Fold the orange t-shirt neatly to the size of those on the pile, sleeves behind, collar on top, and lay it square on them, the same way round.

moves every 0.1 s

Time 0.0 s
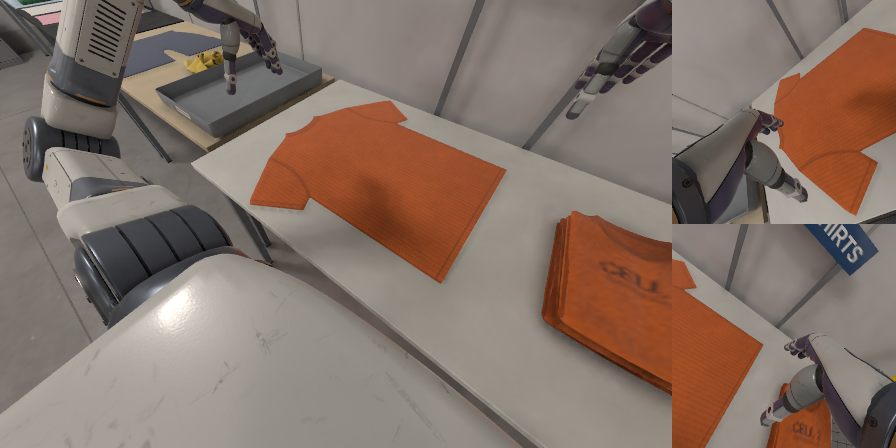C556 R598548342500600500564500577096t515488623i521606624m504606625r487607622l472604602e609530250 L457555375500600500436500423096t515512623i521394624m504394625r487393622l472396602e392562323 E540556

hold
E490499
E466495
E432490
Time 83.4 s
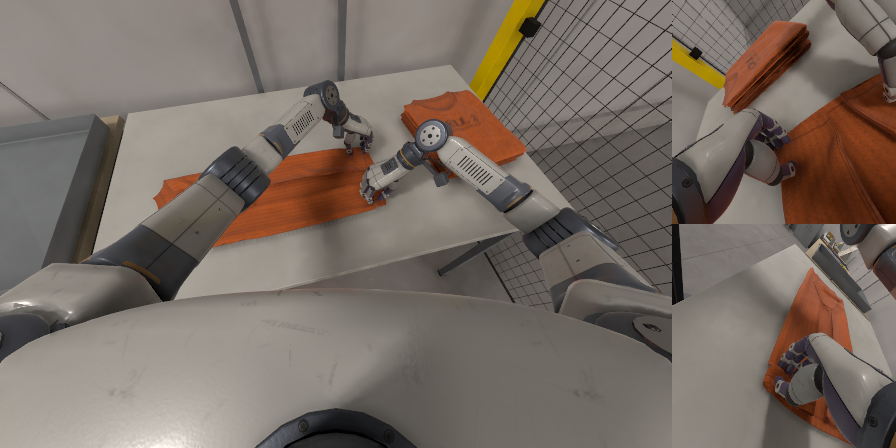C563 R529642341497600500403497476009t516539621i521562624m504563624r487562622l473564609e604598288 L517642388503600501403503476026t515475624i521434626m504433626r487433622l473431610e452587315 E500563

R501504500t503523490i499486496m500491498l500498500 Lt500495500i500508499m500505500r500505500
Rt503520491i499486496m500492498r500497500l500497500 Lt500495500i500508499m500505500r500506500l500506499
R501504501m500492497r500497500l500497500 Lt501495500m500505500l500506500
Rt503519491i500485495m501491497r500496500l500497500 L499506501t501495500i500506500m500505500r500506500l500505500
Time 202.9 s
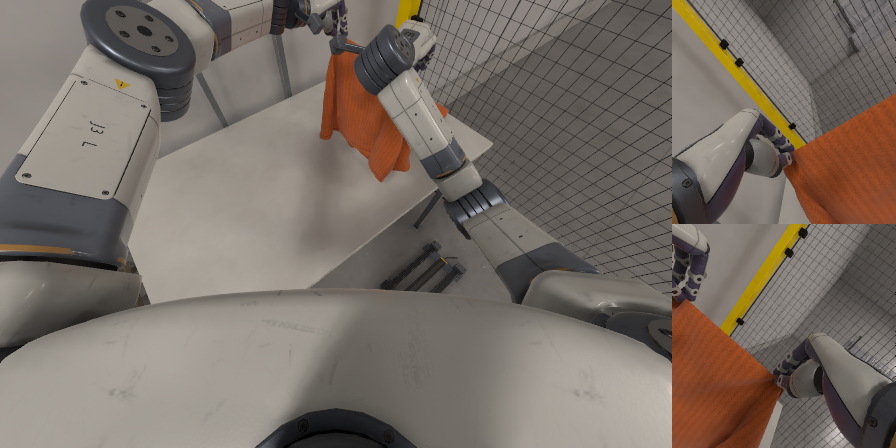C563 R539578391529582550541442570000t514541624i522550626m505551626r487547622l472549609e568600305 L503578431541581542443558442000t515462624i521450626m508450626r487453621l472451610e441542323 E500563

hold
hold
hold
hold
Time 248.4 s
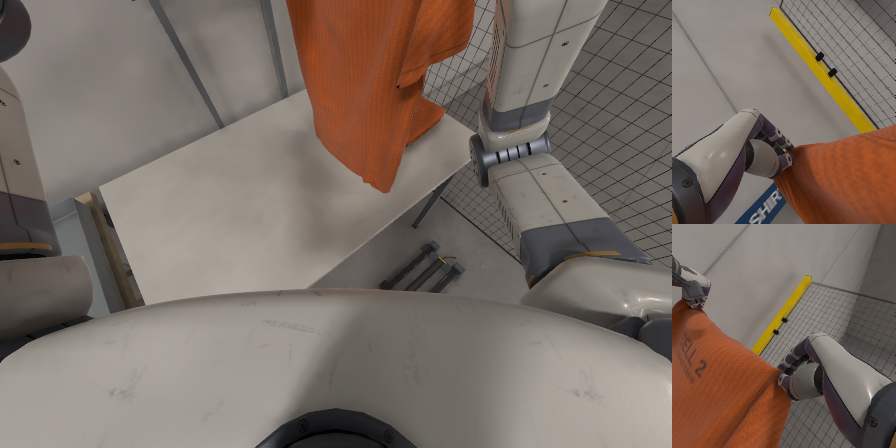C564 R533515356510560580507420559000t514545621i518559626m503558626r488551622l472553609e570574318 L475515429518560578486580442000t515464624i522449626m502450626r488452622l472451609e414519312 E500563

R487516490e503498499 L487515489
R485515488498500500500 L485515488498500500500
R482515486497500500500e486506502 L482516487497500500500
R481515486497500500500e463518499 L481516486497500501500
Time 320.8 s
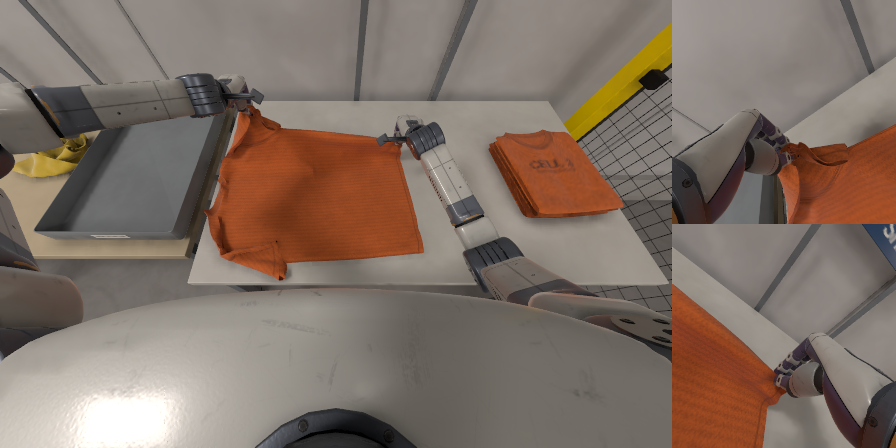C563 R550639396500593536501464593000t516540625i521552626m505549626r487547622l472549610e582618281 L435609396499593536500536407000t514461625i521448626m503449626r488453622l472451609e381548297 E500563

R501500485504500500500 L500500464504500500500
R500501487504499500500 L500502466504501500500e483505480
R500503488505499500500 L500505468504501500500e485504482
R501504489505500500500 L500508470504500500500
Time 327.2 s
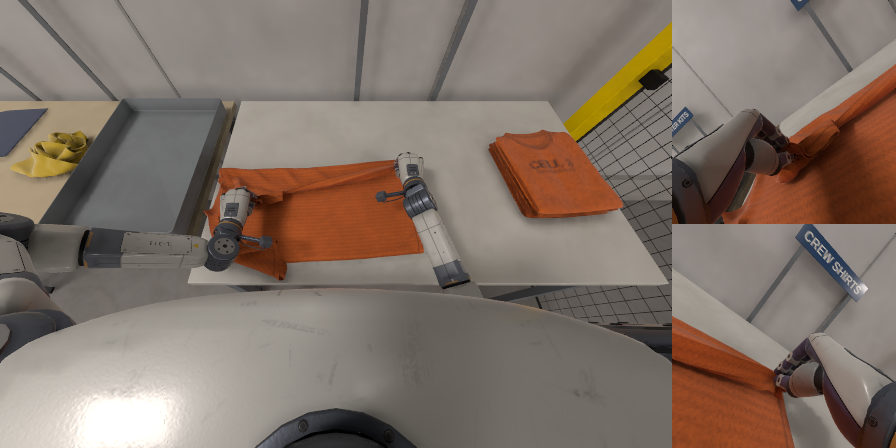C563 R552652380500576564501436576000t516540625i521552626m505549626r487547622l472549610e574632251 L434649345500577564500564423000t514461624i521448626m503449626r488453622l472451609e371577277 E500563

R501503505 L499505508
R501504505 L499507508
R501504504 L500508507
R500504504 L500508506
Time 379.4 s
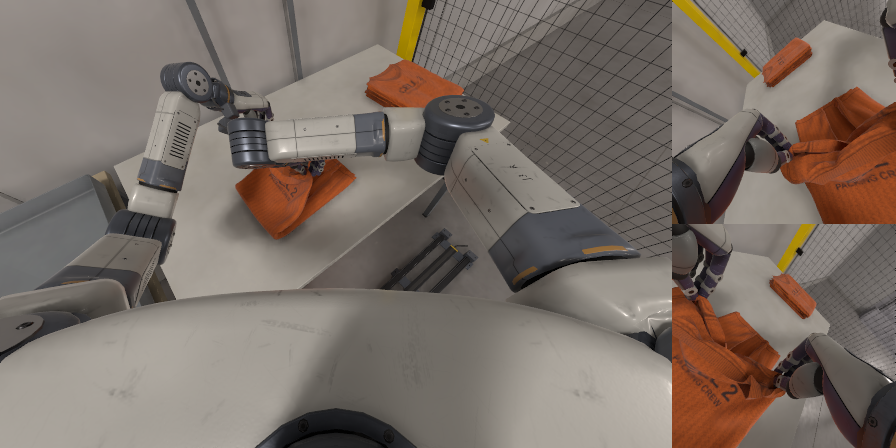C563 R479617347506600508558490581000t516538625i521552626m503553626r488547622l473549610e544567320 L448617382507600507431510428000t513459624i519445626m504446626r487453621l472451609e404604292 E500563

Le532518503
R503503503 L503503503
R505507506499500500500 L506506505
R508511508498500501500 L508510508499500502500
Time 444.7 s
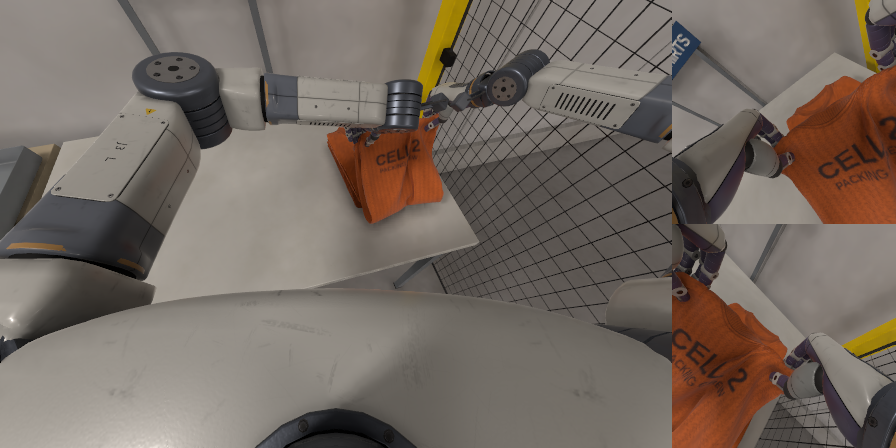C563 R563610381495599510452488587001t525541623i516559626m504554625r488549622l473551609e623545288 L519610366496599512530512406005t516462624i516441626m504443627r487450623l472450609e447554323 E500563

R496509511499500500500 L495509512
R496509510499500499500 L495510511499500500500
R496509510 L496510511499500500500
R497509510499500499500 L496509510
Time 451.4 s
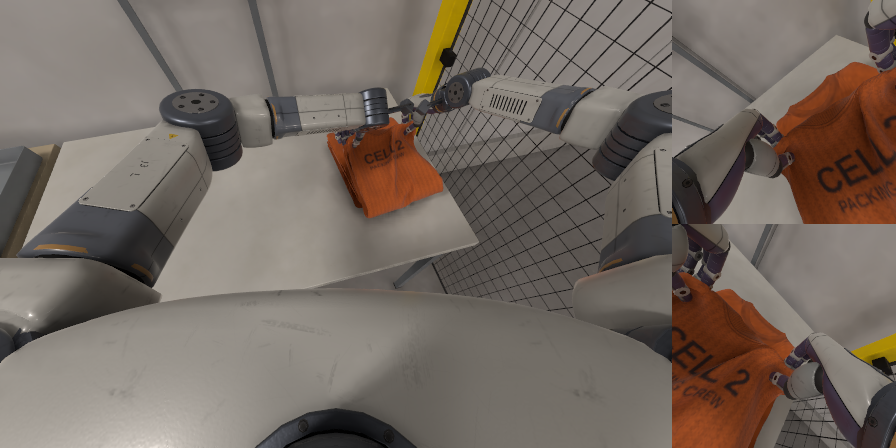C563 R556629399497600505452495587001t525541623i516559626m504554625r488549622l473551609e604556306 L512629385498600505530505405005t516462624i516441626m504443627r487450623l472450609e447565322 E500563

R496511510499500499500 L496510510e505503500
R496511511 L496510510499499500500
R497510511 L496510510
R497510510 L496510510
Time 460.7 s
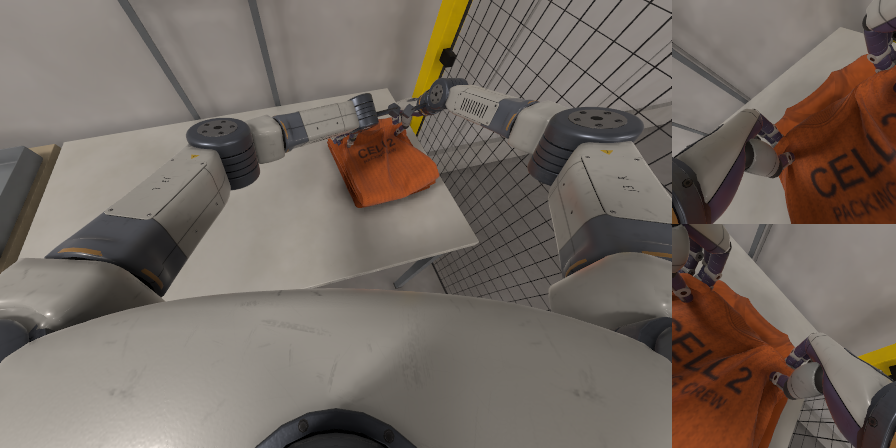C563 R552639409497600505452494587001t526541623i516559626m504554625r488549622l473551609e591566313 L509639395498600505530506405005t516462624i516441626m504443627r487450623l472450609e452575319 E500563

R501496499504500502500 L501495500504500502500
R501495499504500502500 L501494499504500502500
R501493499504500502500 L501493499505500502500
R501493499504500503500 L500493499506500502500
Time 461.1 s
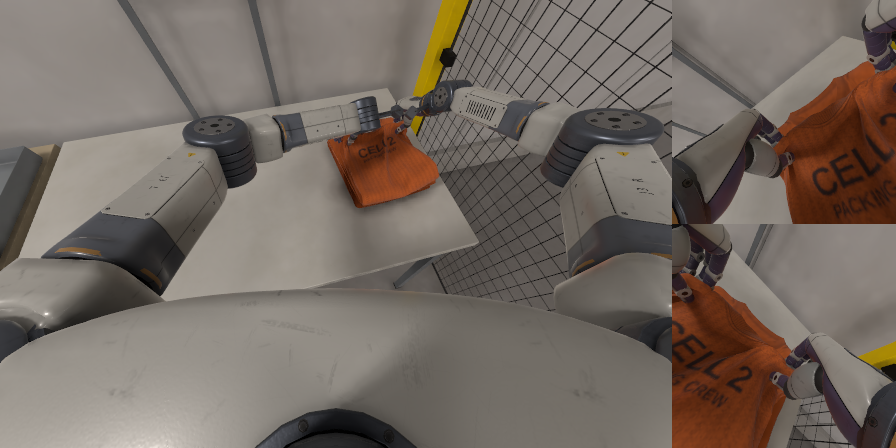C563 R553636408494599511452488587001t526541623i516559626m504554625r488549622l473551609e595565311 L509636395496599512530513405005t516462624i516441626m504443627r487450623l472450609e450574319 E500563

R500494500506500503500 L501494499507500502500
R500494500507500504500 L501493500507500502500
R500494500508500505500 L500493501508500503500
R501493501508500505500e511501492 L500493501509500503500
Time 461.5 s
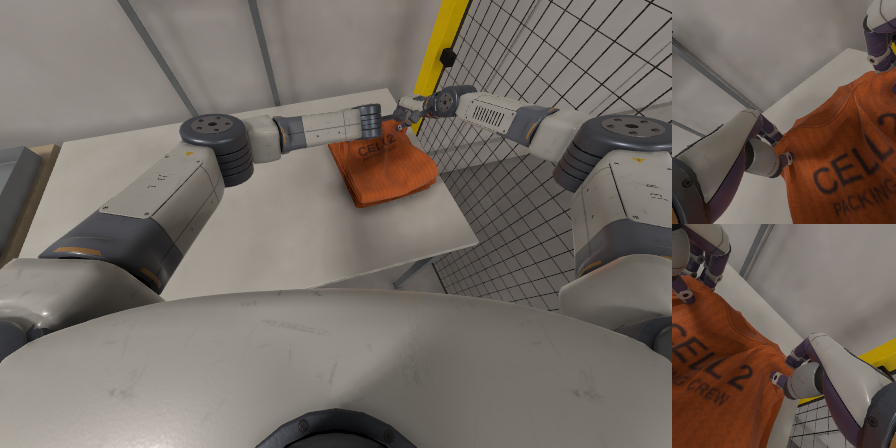C563 R552634409489597521453477585000t526541623i516559626m504554625r488549622l473551609e600566308 L509633395492597523529524407005t516462624i516441626m504443627r487450623l472450609e449574319 E500563

R500494501508500505500e509502494 L500495500509499503500
R500494501508500504500 L500495501509500502500
R499495501507500504500 L499495501508500502500e500497501
R500495502506500504500t495530484 L499495501507500502500
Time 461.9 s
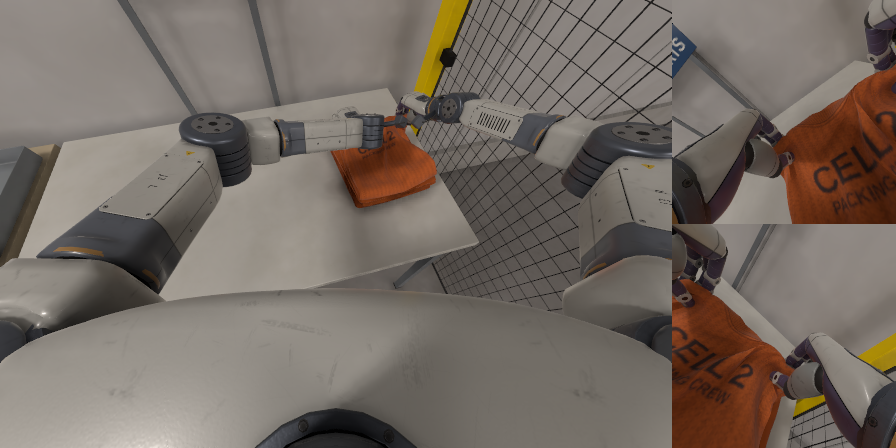C563 R552631410483594531454465582000t526541623i516560626m504554625r488549622l473551609e603567305 L509631396489593534528536411005t516461624i516441626m504443627r487450623l472450609e449574320 E500563

R500496501505500503500 L499496501506500502500
R500497501505500502500 L500497501505500502500
R500498501503500502500
hold
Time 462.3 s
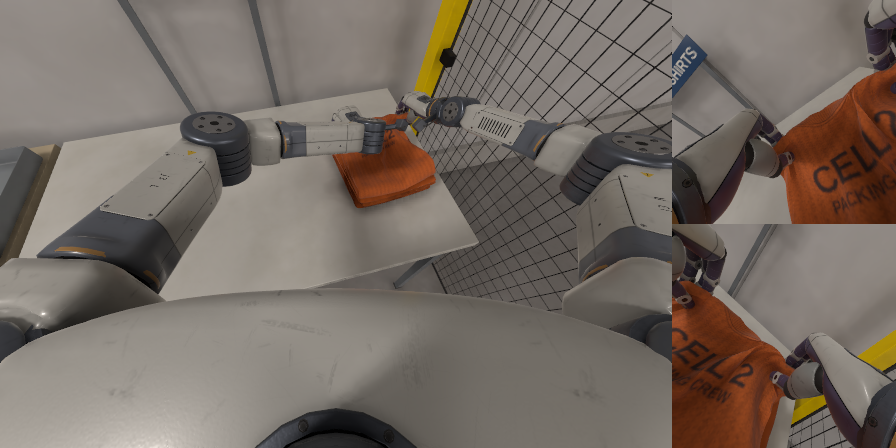C563 R552630410480591536455459580000t526542623i515560626m504554625r488549622l473551609e604570304 L509630397488591539527541413005t516461624i516441626m504443627r487450623l472450609e449573320 E500563

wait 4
L499500500
R499500500 L498500500
hold
R499500500
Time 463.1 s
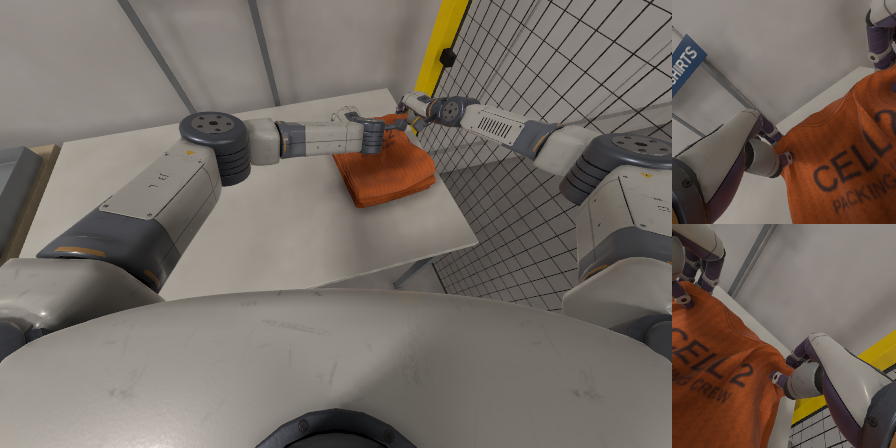C563 R552630410480591535455459580000t526542623i515560626m504554625r488549622l473551609e604570304 L508630396488591539527541413005t516461624i516441626m504443627r487450623l472450609e449573320 E500563

hold
hold
hold
hold
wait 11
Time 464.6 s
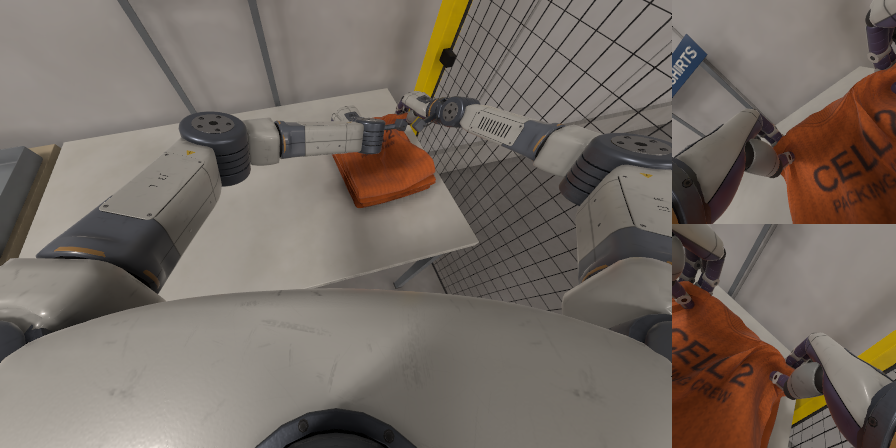C563 R552630410480591535455459580000t526542623i515560626m504554625r488549622l473551609e604570304 L508630396488591539527541413005t517461624i516441626m504443627r487450623l472450609e449573320 E500563

L500500501
hold
hold
hold
hold
hold
R500500500
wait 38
R500502500 L500502500501499500500
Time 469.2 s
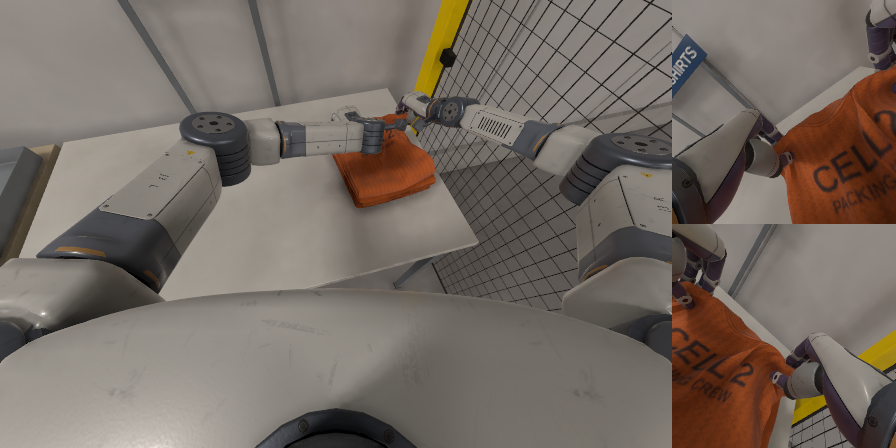C563 R552630410480591535455459580000t526542623i515560626m504554625r488549622l473551609e604570304 L508630397488591539527541413005t517461624i516441626m504443627r487450623l472450609e449573320 E500563

R500503500501500501500 L500504500
R500505501502500501500 L500505500502500501500
R501506501502501501500 L500505501502500501500e500508497
R500506501502501501500 L500507500502500500500e501511497
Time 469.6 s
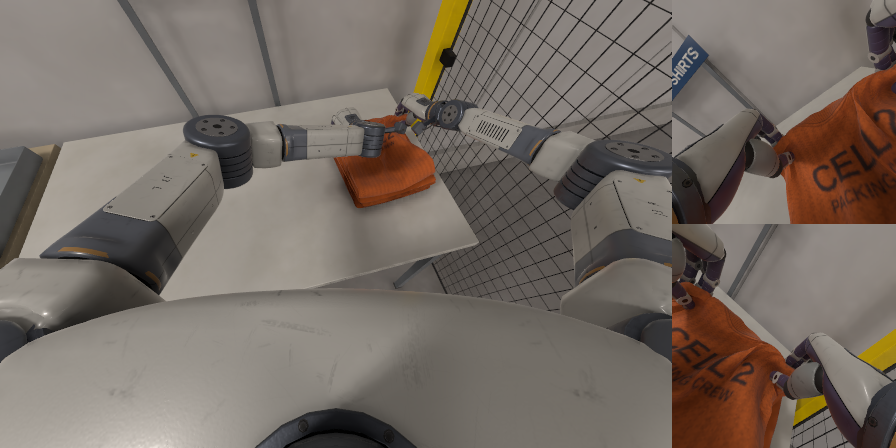C563 R552632410479590537456457579000t526542623i515560626m504554625r488549622l473551609e604573303 L508632397487590541527543414005t517461624i516441626m504443627r487450623l472450609e450575319 E500563

R500507500502500501500 L500508500502499500500e502512496
R500507500502500501500 L500507500503500501500e502511496
R500509499502500501500 L501508499503500501500e502512495
R500508499502500501500 L500508499e502511496
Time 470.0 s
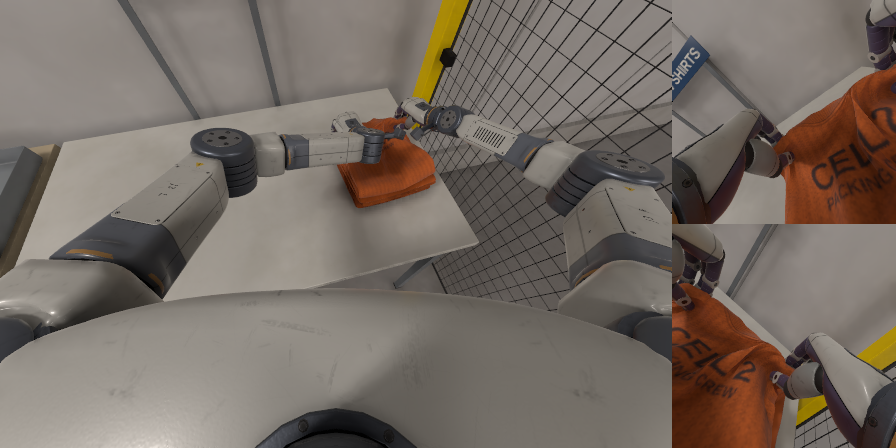C563 R552635411478589540457455578000t526542623i515560626m504554625r488549622l473551609e603577302 L508635397486589544527546415005t517461624i516441626m504443627r487450623l472450609e450580317 E500563

R501508499 L500509498e502511496
R501508498 L501508498e502511496
R501508497 L501508497e502511496
R501507497499500500500 L501507497499500500500e501510496
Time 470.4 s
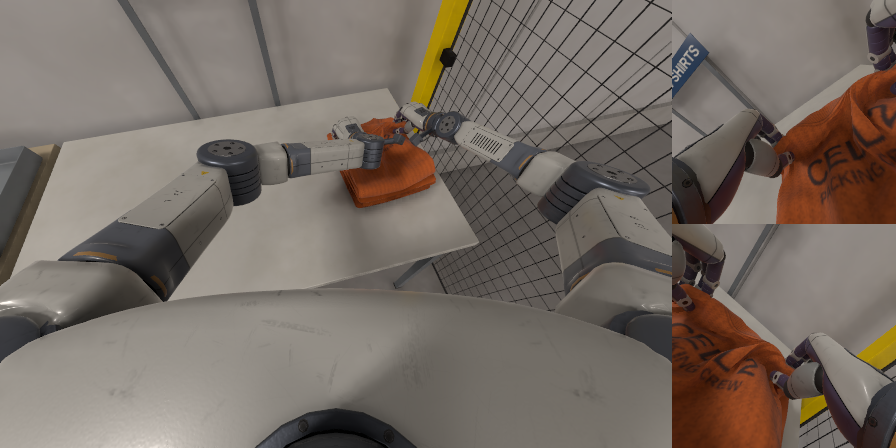C563 R552638410478589540457454577000t526542623i515560626m504554625r488549622l473551609e603581300 L509638396486589544527546416005t517461624i516441626m504443627r487450623l472450609e451584316 E500563

R502507498498500499500 L501507497498500499500e501508497
R501507498497500498500 L501507498497500499500e501506497
R501506498497500498500 L501506498497500499500
R501506498497501499500 L500506498497499499500
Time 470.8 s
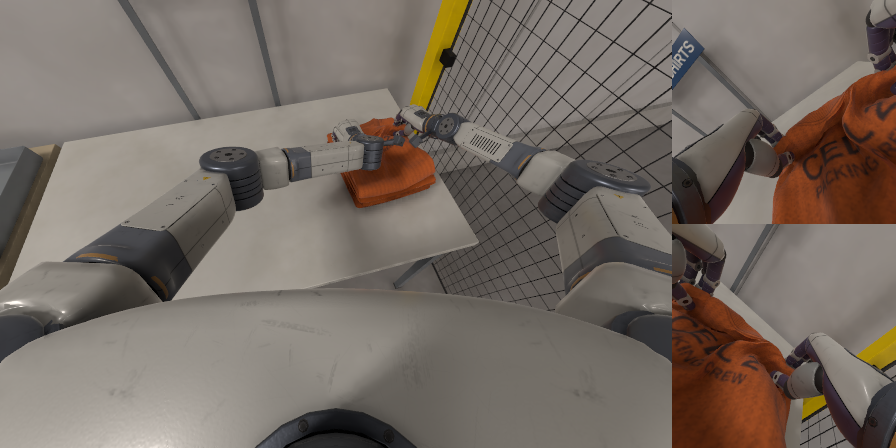C563 R552640409479590538456457579000t526542623i515560626m504554625r488549622l473551609e603580301 L509640395487590541527543414005t517461624i516441626m504443627r487450623l472450609e451586315 E500563

R501506498497501499500 L500506498497499499500
R501505499498500499500
L500505499
L500505499499500500500
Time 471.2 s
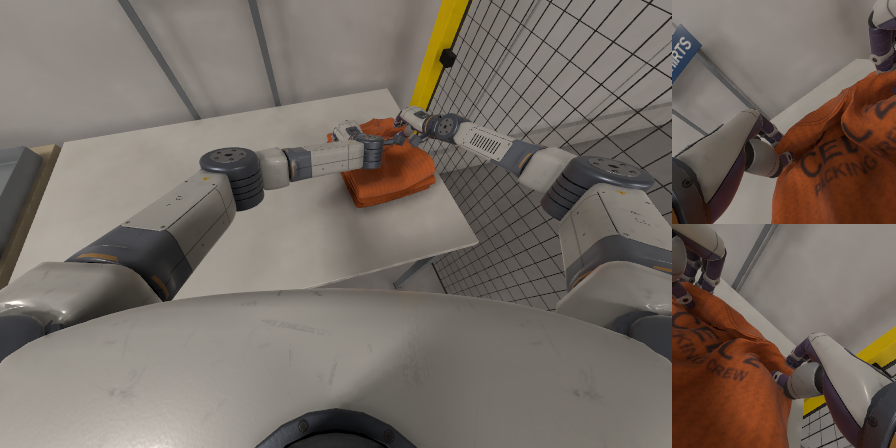C563 R553641409480591536456459580000t526542623i515560626m504554625r488549622l473551609e603579302 L509640395487591540528542414005t517461624i516441626m504443627r487450623l472450609e451586315 E500563

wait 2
L500505500
hold
R500503501
R499502502 L499504501
R498502503 L499504503
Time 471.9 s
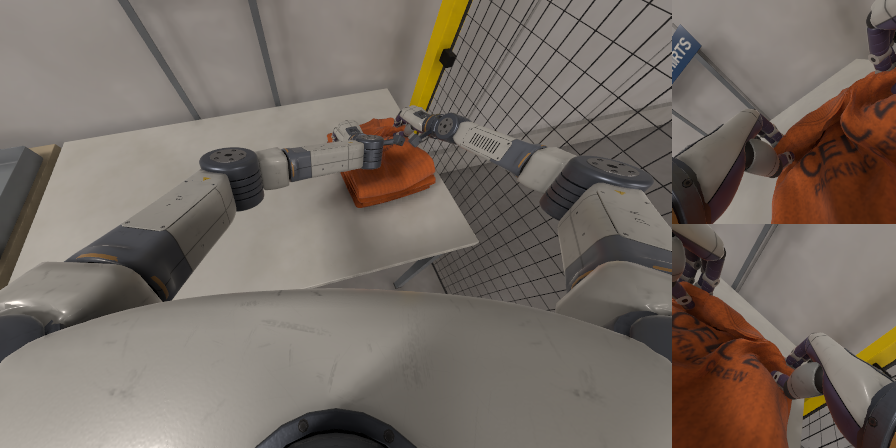C563 R553641409480591536456459580000t526542623i515560626m504554625r488549622l473551609e603579302 L509640395487591540528542414005t517461624i516441626m504443627r487450622l472450609e451586315 E500563

R498501504 L498503504498500500500
R498501505 L498503504
R498500506 L498503505
R498500507499500499500 L498503506499500500500
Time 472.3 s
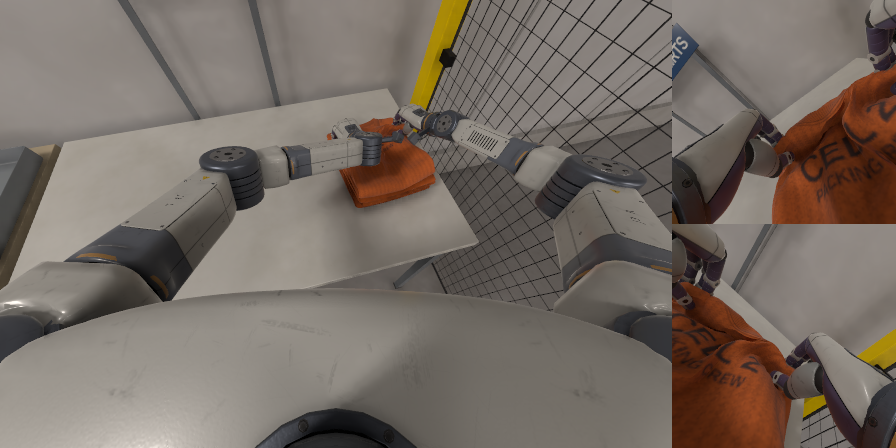C563 R552640410480591536456459580000t526542623i515560626m504554625r488549622l473551609e601579303 L509640397487591539528541413005t517461624i516441626m504443627r487450622l472450609e451586315 E500563

R498500507498500499500 L497503506498500500500
R497500507 L497502506498500499500
R498501507499500499500 L497502506498500499500
R498501507499500499500 L497502506498500499500
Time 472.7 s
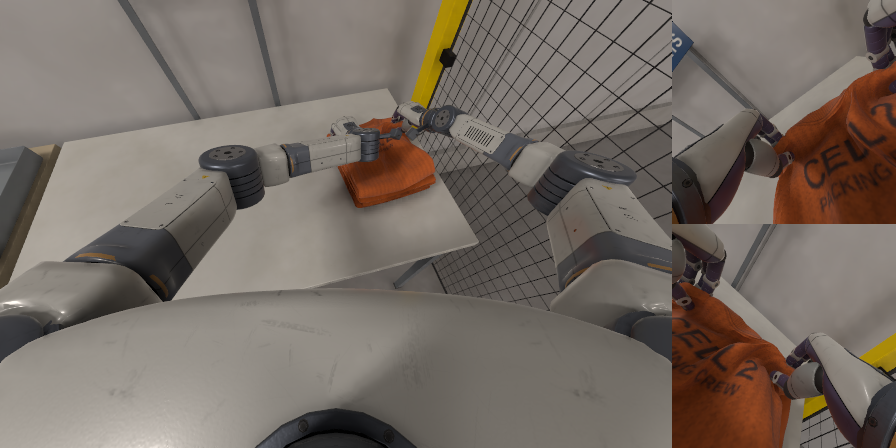C563 R551640413481592534455462580000t526542623i515560626m504554625r488549622l473551609e598579305 L508640399488592536528538412005t517461624i516441626m504443627r487450623l472450609e452585315 E500563

R498501506498500499500 L498502506
R498501505 L498502506499500500500
R499502504 L498502505499500500500
R499502503
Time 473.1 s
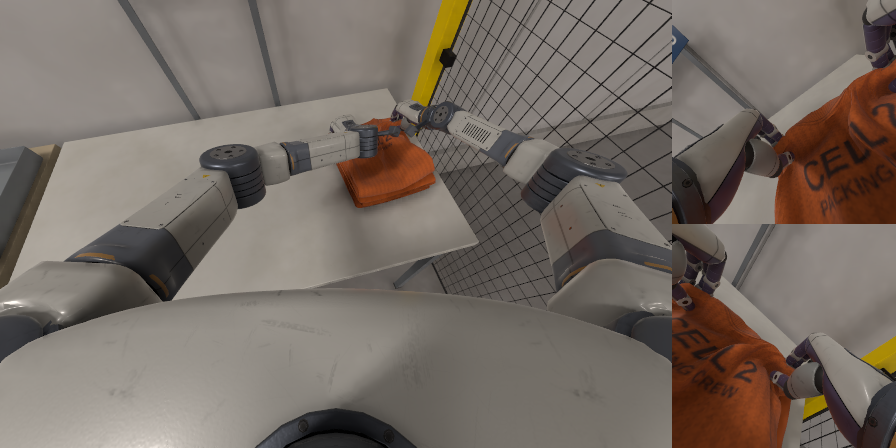C563 R550640414482593532454463581000t526542623i515560626m504554625r488549622l473551609e596579306 L507640400489593535528537411005t517461624i516441626m504443627r487450623l472450609e452585315 E500563

hold
hold
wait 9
R499501503t494527486i504478492m501492496r500501500l499501500 L499501503t503469485i504522491m501512494r500500499l500499501
R499501504t492509496i505490497m500505500r499513502l496512503 L499500504t500487495i504509497m500499498r499488501l497489503
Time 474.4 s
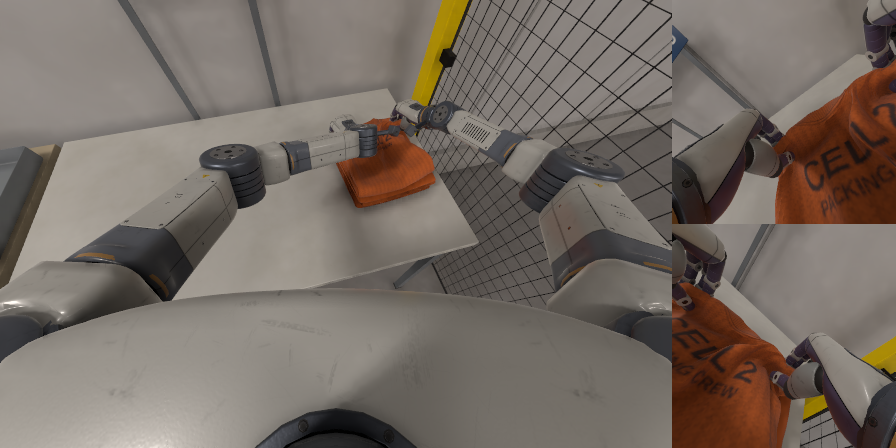C563 R550640415482593532454463581001t526542623i516560626m504555625r488550622l472552610e595580307 L507640401489593535528537411005t518461624i519441627m504443627r487449622l472449610e452585316 E500563

R498500505t490479502i504512500m500522501r499531502l497525503 L499499505t498516501i503486500m500484499r498470501l498470502
R498500504t489463502i503527499m500533501r499533500l501532500 L499499504499500500500t497533501i501475499m500472499r500464500l500466500
R498499504t490462500i502528498m500528499r501522499l502525497 L499499504t497537500i501475499m501475499r501474498
R498499503t495469497i502521498r501510498 L499499504t498532498i501479498m500484499r502488498l501486497
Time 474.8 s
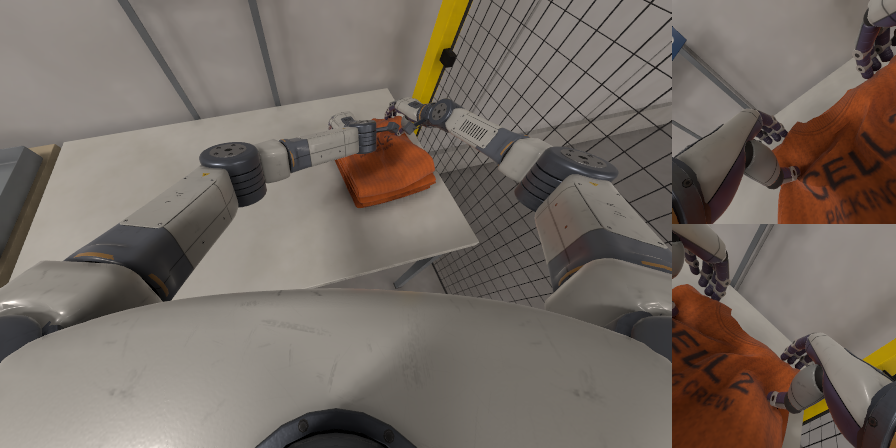C563 R549639416482593532455463581063t515509625i521587625m504588626r487583623l471585611e594580307 L506639402489593534528536411057t515488625i521416626m504415626r487413622l471414610e453584315 E500563

R498499503499500499500t496479496i501507499m500505499r501508499l502508497 L500500503t499524496i501491499m500493499r501495499l502493498
R499501503t498485497i500501500l501506498 L500501503t499519497i500497500
R499500503i500498500 L501502503i500501500
R499500503t500495499m500499500 L500501503
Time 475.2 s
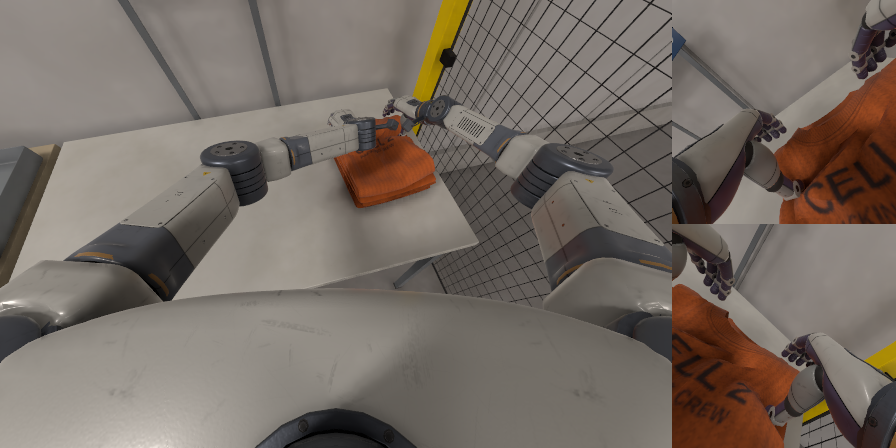C563 R549639417483593531454464581080t514495622i521590625m504590625r488590622l473590609e592579308 L506639404489593534528536411077t514503623i521411625m504411625r487410622l473409609e454583316 E500563

R499500503t500498500 L500501502t500506499
R499499504t500501500 L500501502t501504499
R498499504t500503501i500500501 L500501503t501501499
R498499504t500505501 L499500503t501499500
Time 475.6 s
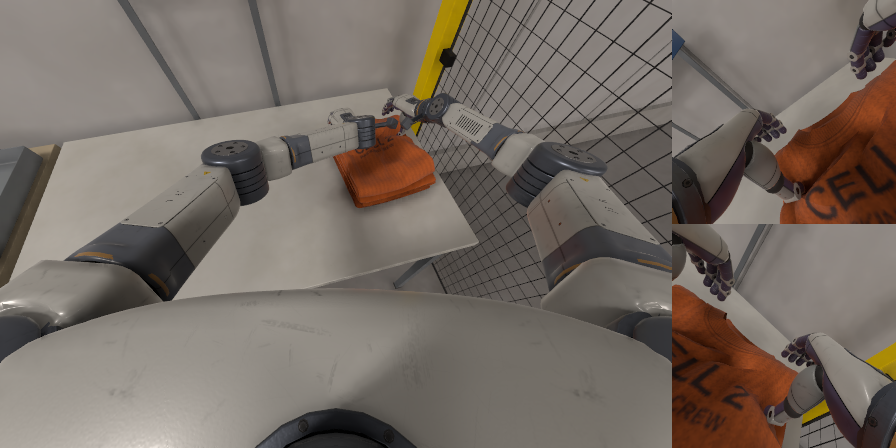C563 R548638418483593531454464581078t514496623i521590625m504589625r488590622l473590609e590579309 L506638405489593534528536411080t514505622i521411625m504411625r487410622l473409608e454583316 E500563

R498499504t500507500 L499500504t501496500
R498498504t500506500 L499500504t501494501
R498498504t500504500 L499499504
R498498504t501503501 L499499504t500496500
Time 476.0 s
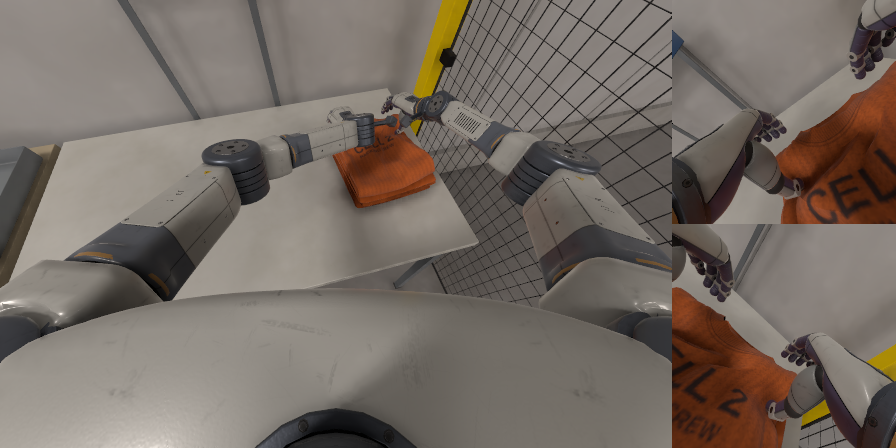C563 R547638420483593531454464581072t514503623i521589626m504589625r488590622l473590609e589579310 L505638406489593534528536411074t515500623i521411625m504411625r487410622l473409608e454583316 E500563

R498499503 L499499504t500497500
R498499503t501502500 L499499504
R499498503t501503500 L499498504t500498500
R498498503 L499498503t500498500
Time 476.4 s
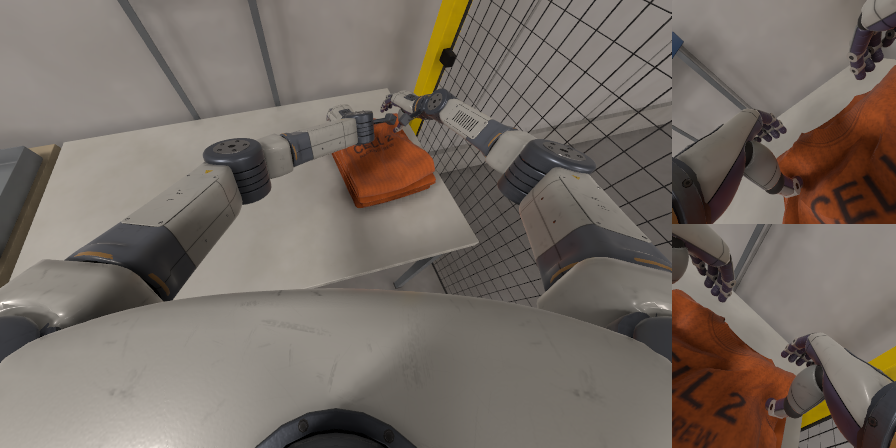C563 R547637421483593531454464581069t515505623i521589626m504589625r488590622l473590609e587579311 L505637408489593534528536411072t515498623i521411625m504411625r487410622l473409608e455582316 E500563

Lt500497501
R499499501 L500499500
R500498500 L500498500t500497501
Rt500501501 L500498500
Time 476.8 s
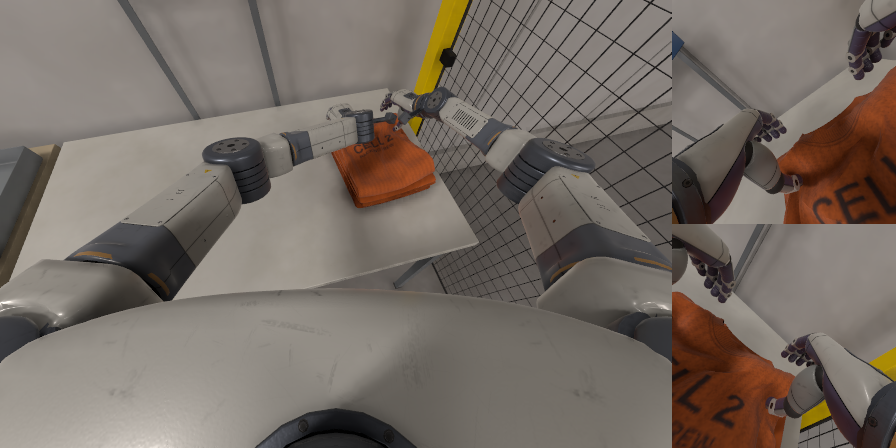C563 R546636421483593531454464581068t516506623i521589626m504589625r488590622l473590609e586579311 L505637408489593534528536411069t515495624i521411625m504411625r487410622l473409608e455582316 E500563

Lt500498500
R500500500t499500501 Lt500500501
Rt500499500 L500500500t500501501
Rt500498500
hold
R501499500 L500499500
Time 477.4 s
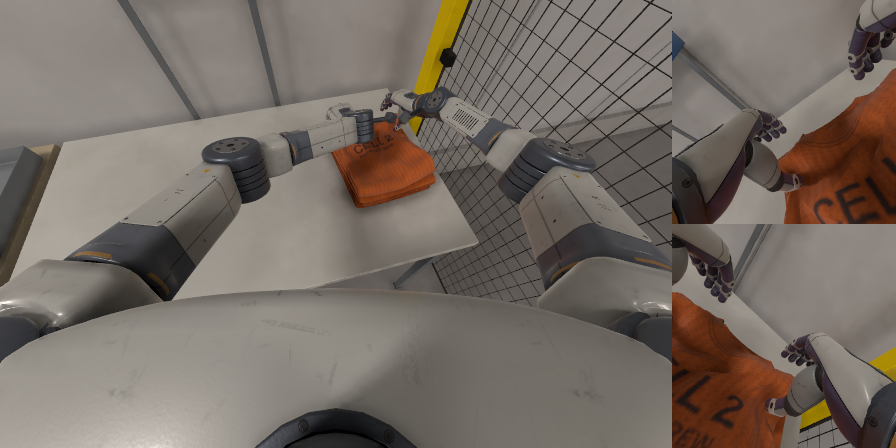C563 R546636421483593531454464581070t515504624i521589626m504589625r488590622l473590609e587579311 L505637408489593534528536411070t515495625i521411625m504411625r487410622l473409608e455582316 E500563

R502496501499500500500 L499496500499500499500
R502493502498500499500 L498493500498500499500
R502491503498500499500 L497490501498500499500
R502490503497500498500 L497489501497500499500
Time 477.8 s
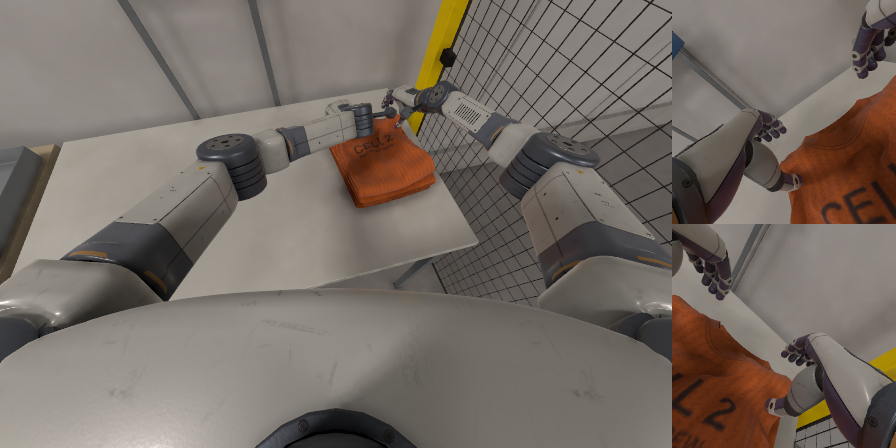C563 R547633422483594529454466582070t515504624i521589626m504589625r488590622l473590609e587577312 L504633408490594532528534410070t515495625i521411625m504411625r487410622l473409608e453581317 E500563

R504490502497500498500 L498489500496500499500e494491503
R504489502496500498500 L498488499496501499500e493490505
R504488502496500498500e498485505 L498487499496501498500
R502487501495499497500 L498487498495500498500
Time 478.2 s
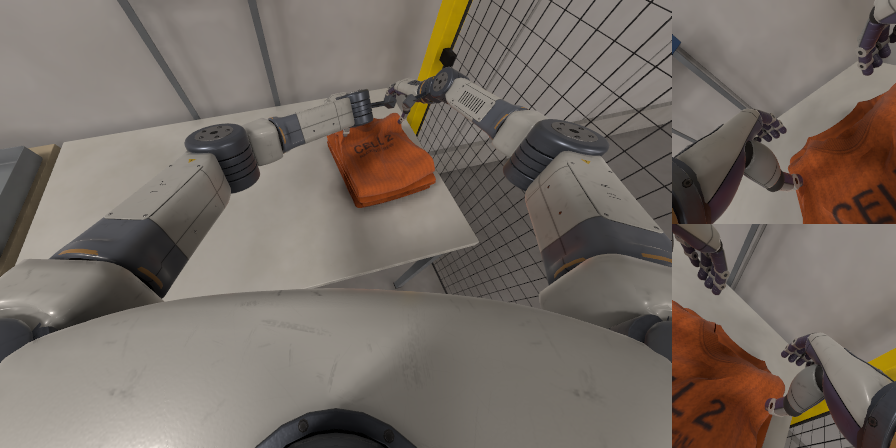C563 R549629422486596524453472584070t515504624i521589626m504589625r488590622l473590609e586572314 L503629407492596526528528408070t515495625i521411625m504411625r487410622l473409608e450577318 E500563

R503486501494499497500 L498486498494500498500
R503486499493500496500 L499486497493501498500
R503487498494500496500 L499487497492501498500
R502487498494499496500 L500487496493500498500
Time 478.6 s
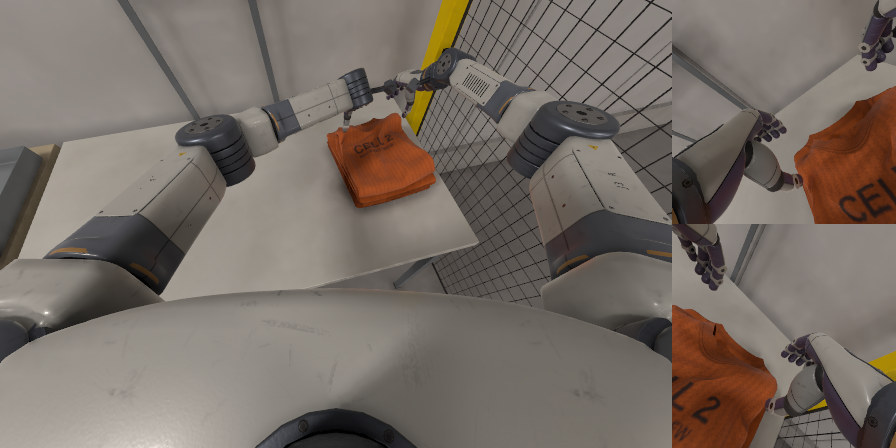C563 R550623422491598515451482585070t515504624i521589626m504589625r488590622l473590609e584566316 L503623406495598517528518406070t515495625i521411625m504411625r487410622l473409608e449574319 E500563

R502488497494499497500 L500488496494500498500
R502488497494500497500 L500490495494500498500
R503490497495500497500 L500491496494501498500
R502492497496500497500 L501491496495501498500
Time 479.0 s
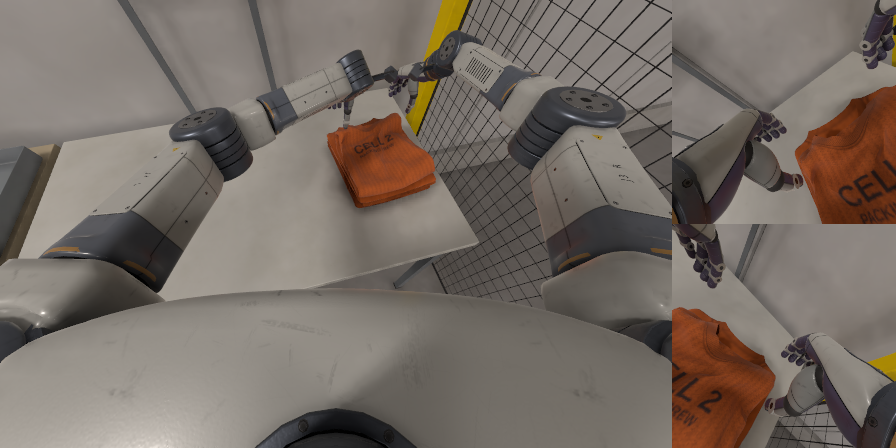C563 R551619420495600508450491586070t515504624i521589626m504589625r488590622l473590609e582562317 L503619404498600509528509404070t515495625i521411625m504411625r487410622l473409608e448572320 E500563

R501493498496500497500 L500492497496500499500
R501494498 L501494498497500499500
R500497499
hold
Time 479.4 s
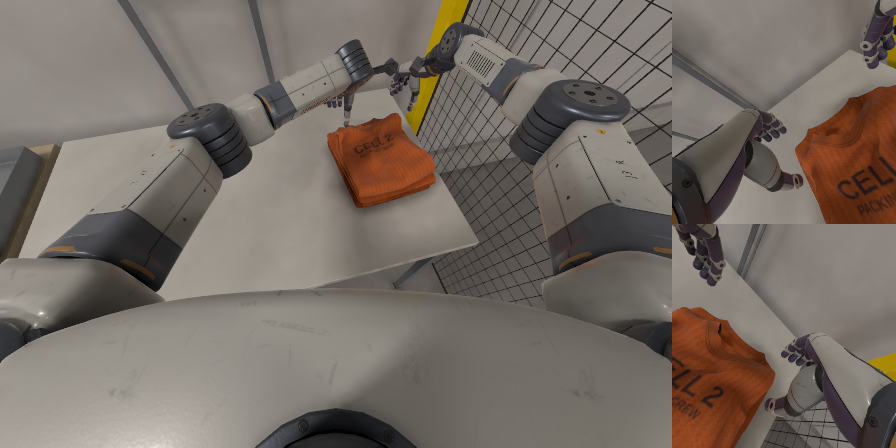C563 R552617419497600505450494586070t515504624i521589626m504589625r488590622l473590609e581560318 L503617403499600505528505404070t515495625i521411625m504411625r487410622l473409608e448570321 E500563

hold
hold
R500501500 L499501500
R500505500e498504501 L500506500e500503500
R500514500e497511501 L500514500e500510500
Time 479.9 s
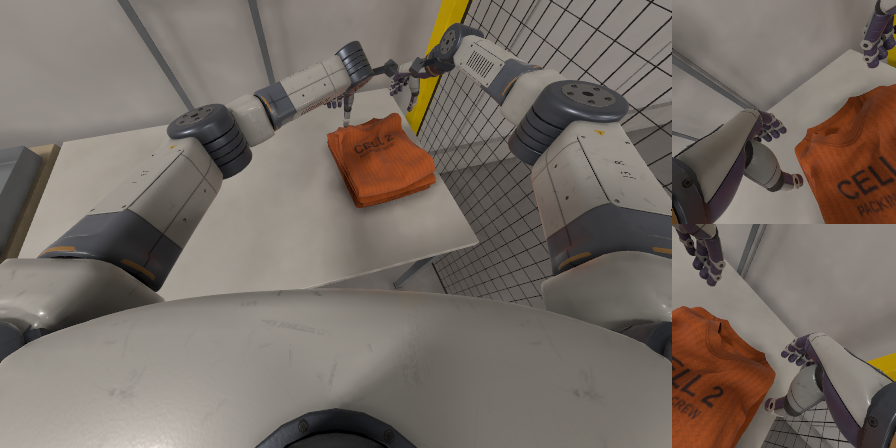C563 R552618419497600505450494586070t515504624i521589626m504589625r488590622l473590609e581560318 L503618403499600505528506404070t515495625i521411625m504411625r487410622l473409608e448570321 E500563

R500522500e497519501 L500522500e501518500
R500522500e498520500 L500521500e500520501
R500519501e499518500 L500518500e500519501
R500517500e500517501 L500516500e500517501
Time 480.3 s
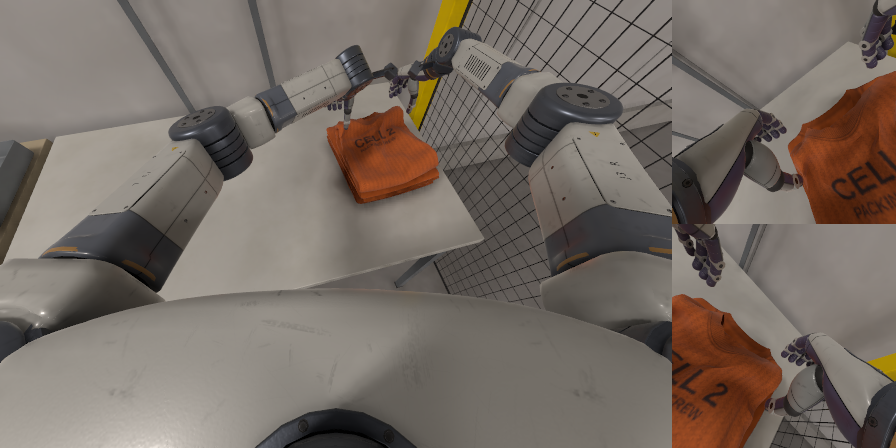C564 R551619419497600505450494586070t515504624i521589626m504589625r488590622l473590609e580560318 L503619403499600505528505404070t515495625i521411625m504411625r487410622l473409608e448570320 E500563

R500515499e500517500 L500515500e500517501
R500509499e502513500 L500509500e499513502
Re502505501
hold
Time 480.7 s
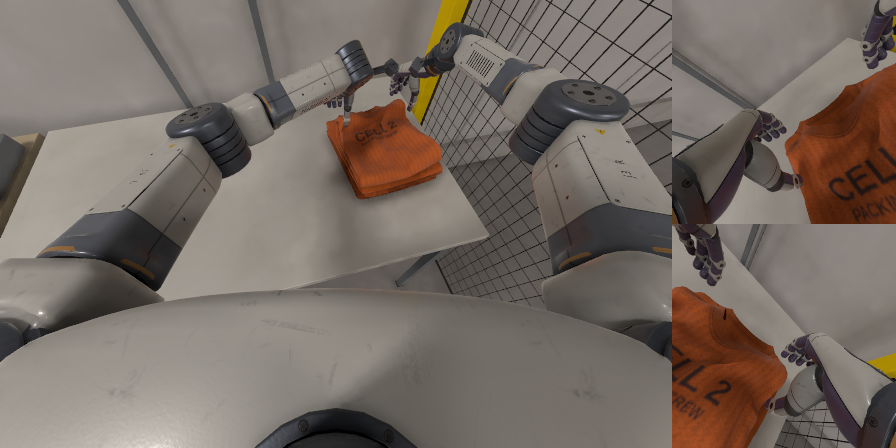C564 R552618419497600505450495586070t515504624i521589626m504589625r488590622l473590609e581560317 L503617403499600505528505404070t515495625i521411625m504411625r487410622l473409608e447570320 E500563

R500499500
hold
hold
R500502501 L500502501
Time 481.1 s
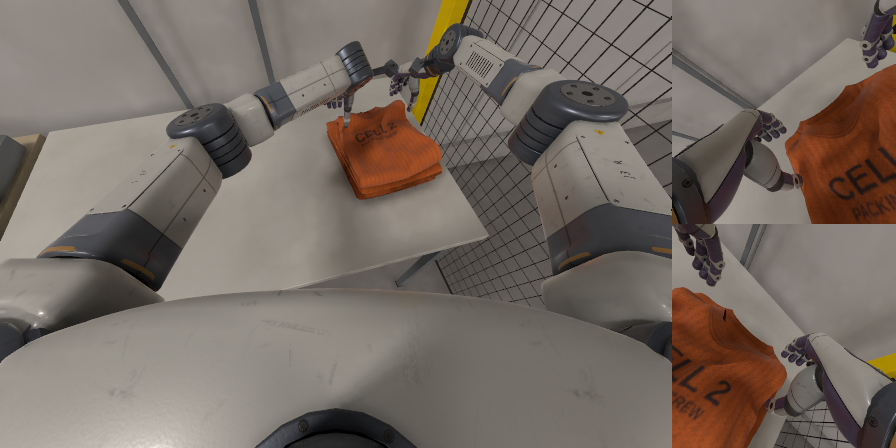C563 R552618419497600505450494586070t515504624i521589626m504589625r488590622l473590609e581560318 L503618403499600505528505404070t515495625i521411625m504411625r487410622l473409608e448570321 E500563

R499503501 L500503502
R498504501 L500505503
R497505501 L501505503501499501500
R498506501501501501500 L500505503
